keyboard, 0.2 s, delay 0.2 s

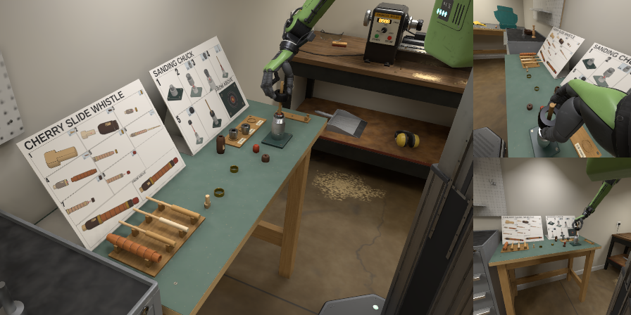R 158 562 1247, 19 92 -35, -93 6 -36, 42, tips 15 18 124, 24 75 125, 6 75 125, -10 42 56. Base. Camera 741, 1 55 84, 100 -2 0

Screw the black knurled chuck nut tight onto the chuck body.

> f16 s1 e10 x15 thumb -1 0 1 middle 1 1 1 ring 0 1 0
